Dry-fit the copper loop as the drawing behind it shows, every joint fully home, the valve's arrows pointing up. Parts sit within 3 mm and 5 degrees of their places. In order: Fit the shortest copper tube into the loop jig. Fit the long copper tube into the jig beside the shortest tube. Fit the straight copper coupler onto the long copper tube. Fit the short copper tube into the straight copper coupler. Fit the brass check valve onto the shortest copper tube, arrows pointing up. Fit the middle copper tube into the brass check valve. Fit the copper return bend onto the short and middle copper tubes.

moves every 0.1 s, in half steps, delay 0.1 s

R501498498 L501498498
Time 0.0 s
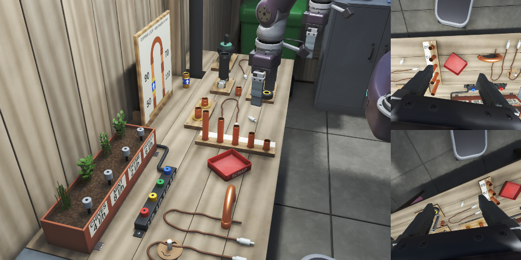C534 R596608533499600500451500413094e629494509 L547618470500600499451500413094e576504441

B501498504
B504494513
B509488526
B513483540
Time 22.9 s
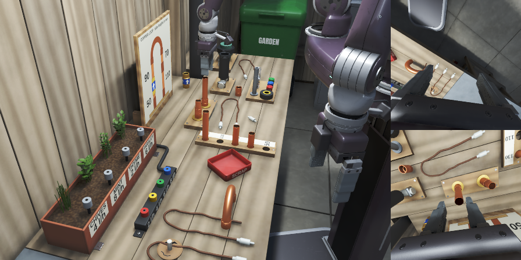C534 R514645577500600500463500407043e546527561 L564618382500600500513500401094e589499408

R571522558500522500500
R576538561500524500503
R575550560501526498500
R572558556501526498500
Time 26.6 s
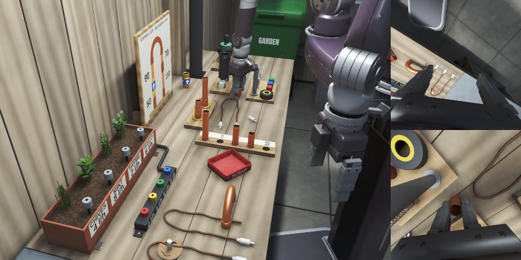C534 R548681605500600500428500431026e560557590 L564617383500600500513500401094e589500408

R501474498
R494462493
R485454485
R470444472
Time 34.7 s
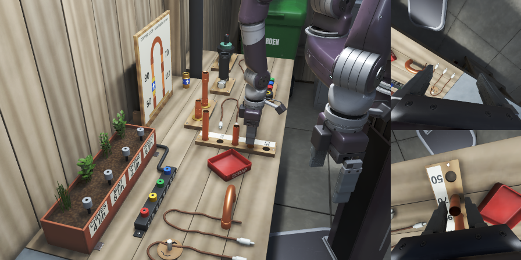C534 R547675502500600500472500404039e543548499 L564618382500600500513500401094e589500408

R502498501500500500461
hold
hold
hold
hold
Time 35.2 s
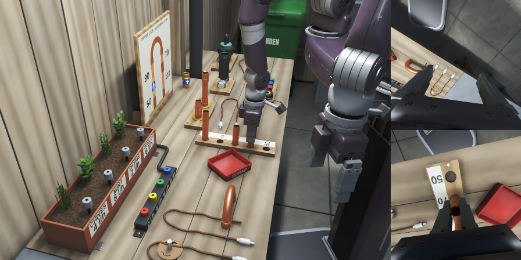C534 R547675502500600500472500404020e543548499 L564618382500600500513500401094e589500408

hold
hold
R501500503
R502500505
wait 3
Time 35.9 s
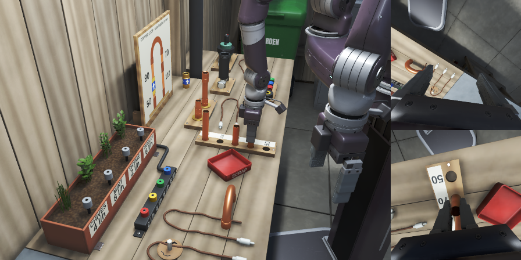C534 R547675502500600500472500404020e543548500 L564618382500600500513500401094e589500408

R501488503
R501472503
R500454506
R497440512
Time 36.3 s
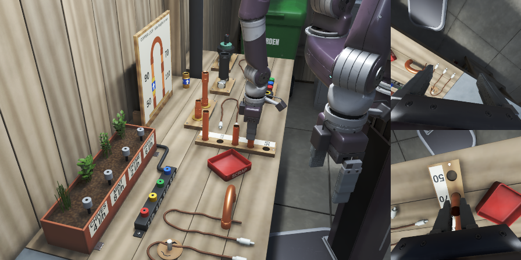C534 R547670502500600500472500404020e544543501 L564618382500600500513500401094e589500408

R487430531
R474428552
R465434572
R460440585500500500500
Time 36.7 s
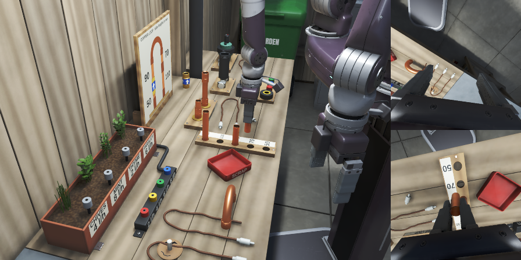C534 R542656511500600500472500404020e545529513 L564618382500600500513500401094e589500408

R455444590
R456448588
R457448586
R454446589
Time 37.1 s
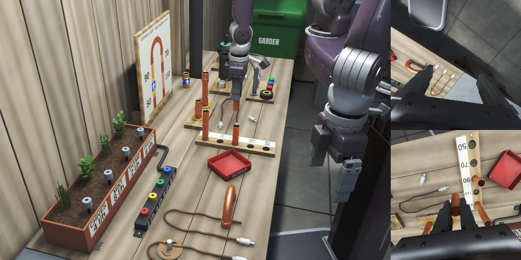C534 R533645530500600500472500404020e546519530 L564618382500600500513500401094e589500408

R453446591
R452446593
R455446592
R455446592
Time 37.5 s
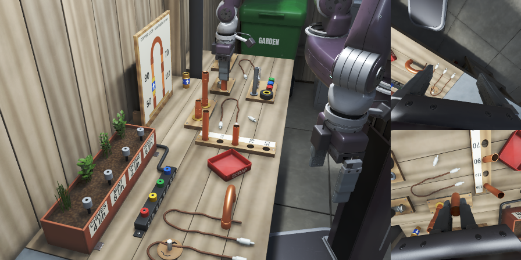C534 R523634548500600500472500404020e551513543 L564618382500600500513500401094e589500408

R455446592
R455450590
R459460582
R463474571
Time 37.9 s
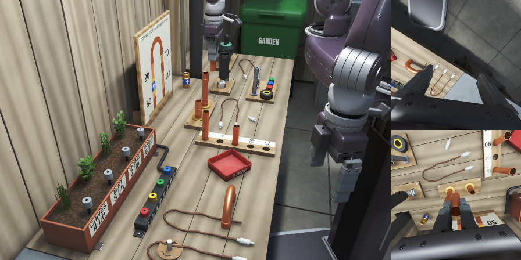C534 R514624566500600500472500404020e553511551 L564617383500600500513500401094e589500408

R474494552
R484506532
R494508515
hold
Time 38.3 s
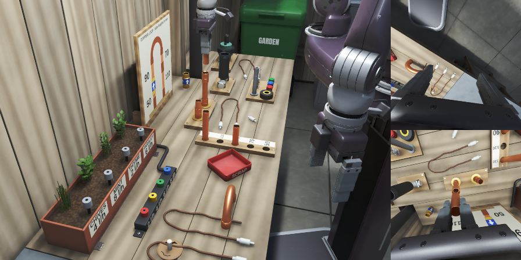C534 R510624574500600500472500404020e551514555 L564617383500600500513500401094e589500408

hold
hold
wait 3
R501498498
hold
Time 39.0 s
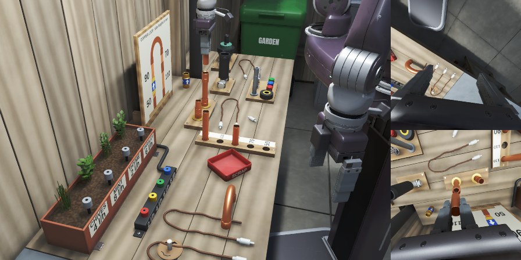C534 R510625574500600501472501404020e551514555 L564617383500600500513500401094e589500408

hold
hold
R503508499
R503518499
R503530499
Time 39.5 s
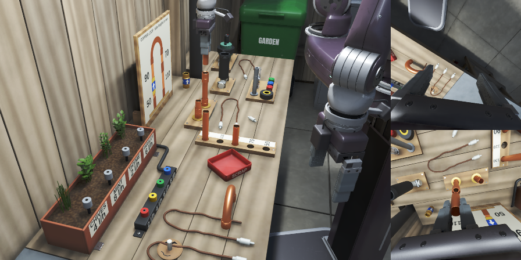C534 R510626573500600501472501404020e550515555 L564617383500600500513500401094e589500408

R502536501
R503536499
R503528499
R503522499
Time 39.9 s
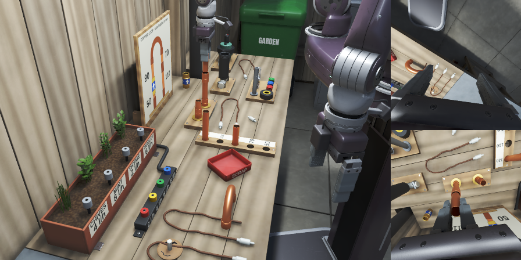C534 R510633573500600500472501404020e547520556 L564617383500600500513500401094e589500408

R502520501
R502518501
R502516501
hold
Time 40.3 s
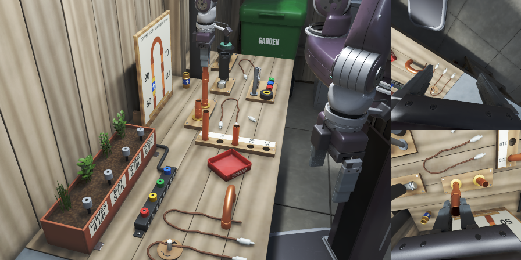C534 R510638573500600501472501404020e546523557 L564617383500600500513500401094e589500408

R503504499
hold
hold
R502504501500500500520
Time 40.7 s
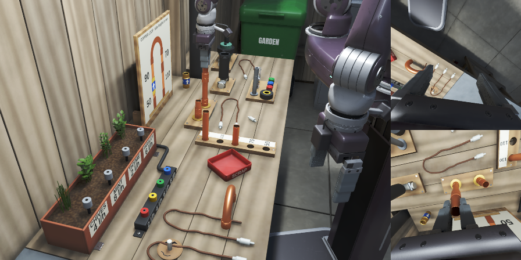C534 R510638573500600501472501404020e546523557 L564618382500600500513500401094e589500408

hold
hold
hold
hold
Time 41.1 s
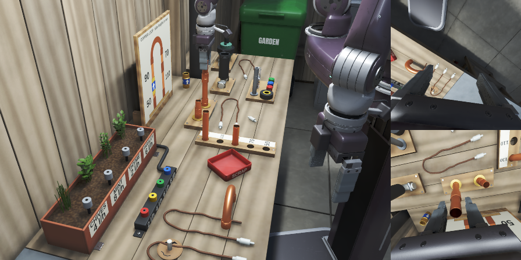C534 R509639573500600501472501404040e545523557 L564618383500600500513500401094e589500408

hold
hold
hold
hold
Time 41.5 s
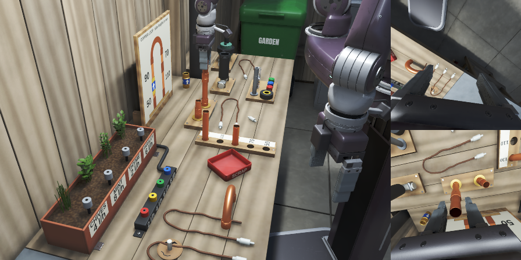C534 R510639573500600501472501404040e546523557 L564617383500600500513500401094e589500408

hold
hold
hold
hold
R503484499
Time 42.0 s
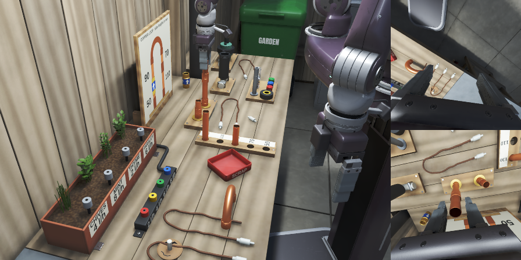C534 R510639573500600501472501404040e546523557 L564617383500600500513500401094e589500408

R502468501
R502450501501502503500
R500438504500506504500
R493450521501508507500
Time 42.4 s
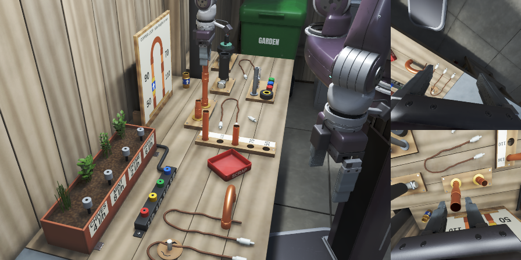C534 R509631573499600501471501404040e550517556 L564617383500600500513500401094e589500408

R485472541503508508504
R473500569506512511500
R466522590507516514503
R464548595509518515500
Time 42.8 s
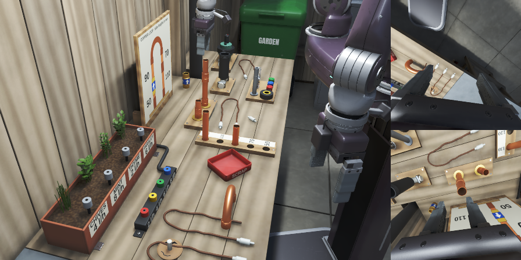C534 R505627584492600504463501407048e550519561 L564618382500600500513500401094e589500408

R465564594510518517503
R467574588512518518500
R467574588512518518500
R467576588512520518500
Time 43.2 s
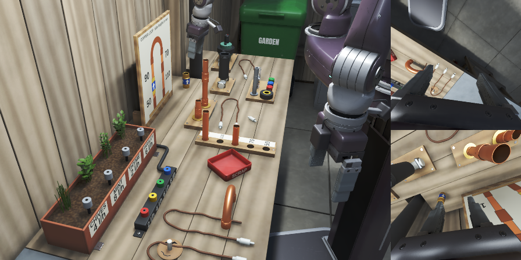C534 R498641603482598512452502413050e546534572 L564617383500600500513500401094e589500408

R468574586511518520505
R470570581510518517500
R473564573511516515500
R481548555508512512500
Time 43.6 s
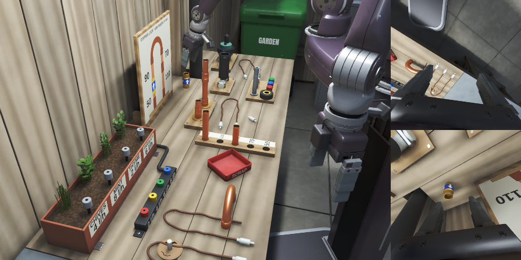C534 R491656620474594520440501420055e544554579 L564617383500600500513500401094e589500408

R488528534505508509500
R496510516504504506500
hold
hold
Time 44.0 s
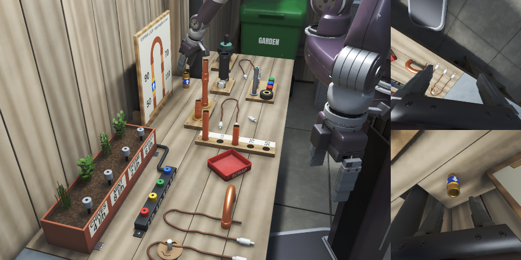C534 R488662627470592525437500423055e545559581 L564617383500600500513500401094e589500408

R501498498
hold
R503506499
R503518499498500499500
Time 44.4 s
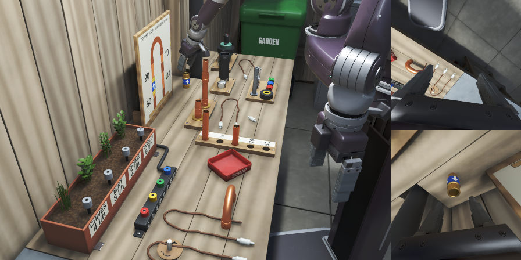C534 R488662627470592525437500423055e544560581 L564617383500600500513500401094e589500408

R503536499497500497500
R503550499497500497500
R503556497497500497500
R505556498
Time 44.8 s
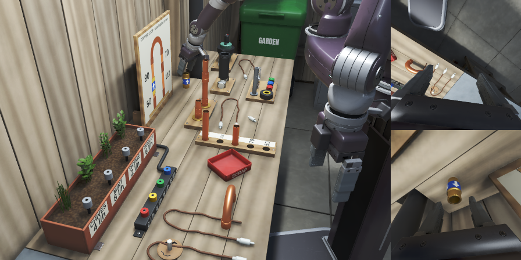C534 R489670627472593523437500423055e544570581 L564617383500600500513500401094e589500408

R504542500499500497500
R503526499
R501512498
R503506499
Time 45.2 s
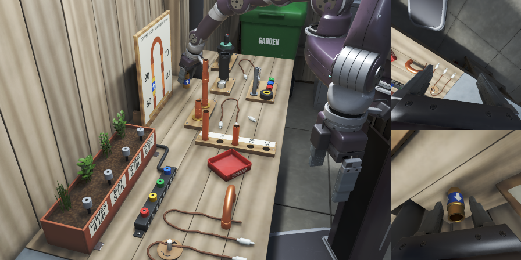C534 R489679626474594522437500423055e545579580 L564617383500600500513500401094e589500408

hold
hold
hold
R501498498500500500460
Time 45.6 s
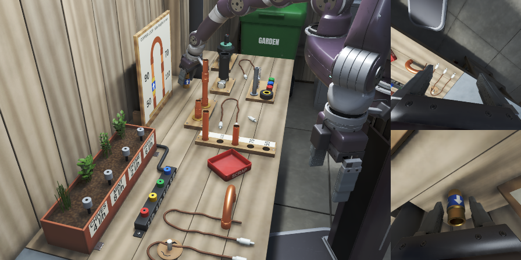C534 R489679627473594522437500423055e545579580 L564617383500600500513500401094e589500408

R501498498500500500460
R501498498500500500460
hold
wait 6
R503496497
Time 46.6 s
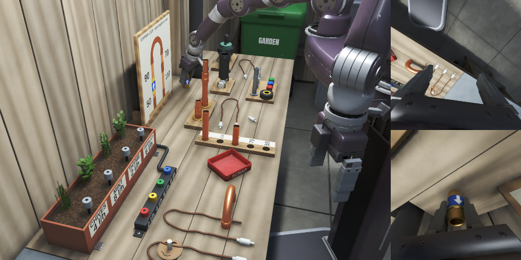C534 R489679626474594522437500423033e545579580 L564617383500600500513500401094e589500408

hold
hold
hold
R501484498
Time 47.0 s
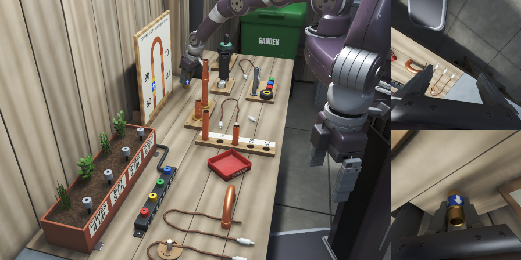C534 R489679626474594522437500423033e545579580 L564617383500600500513500401094e589500408

R502470496
R503454488500496500500
R508442477500494500500
R509424458501490498500
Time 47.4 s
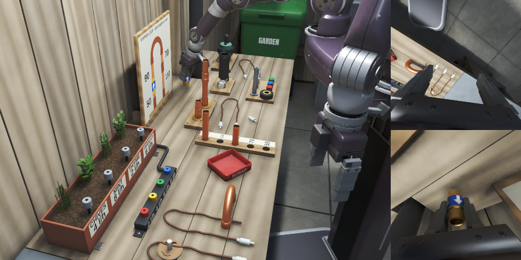C534 R489672624473594522438500421033e544568580 L564617383500600500513500401094e589500408

R512414442501488498500
R513410434501486498500
R512408431501486498500
R513410429501486498500
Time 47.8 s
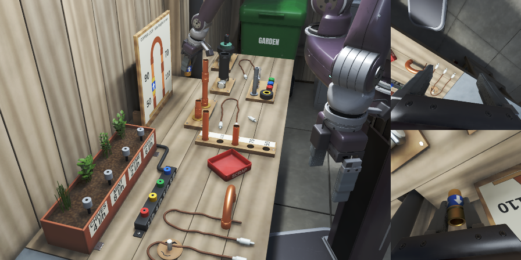C534 R491654612472594521446502416033e544546574 L564617383500600500513500401094e589500408

R513414427498486499500
R516416422498486499500
R515420419498486499500
R514422417498486499500
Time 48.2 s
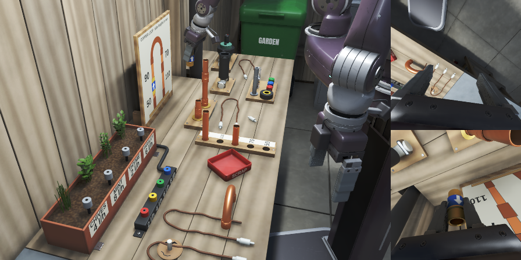C534 R494637596470594518454502411033e548527565 L564617383500600500513500401094e589500408

R514424415498486499500
R515428417498486499500
R514432421498486499500
R512450431498490499500
